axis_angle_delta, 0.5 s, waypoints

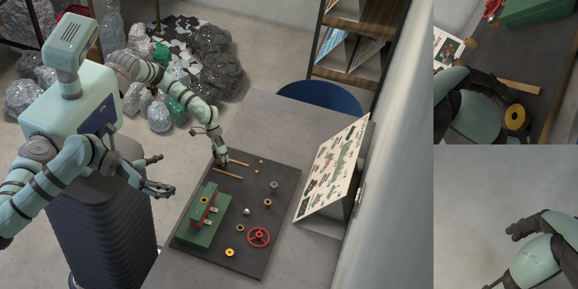R 464 -219 662, 65 71 -28, 71 -69 -9, 81, tips 13 -10 103, 18 89 104, 3 90 105. L 344 340 39, 0 0 -100, -90 44 0, 40, tips 13 -13 104, 20 -66 105, 6 -66 105. Base. Camera 892 -830 1608, -29 60 -75, 90 44 1

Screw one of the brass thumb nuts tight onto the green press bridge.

right position: 0.0 0.0 0.0
left position: -0.1 0.0 -0.5; rotation: 0.75 -0.64 0.16 0.1; gripper: 3.1; thumb: 0.0 -0.5 0.0; index: 0.0 0.5 0.0; middle: 0.0 0.4 0.0
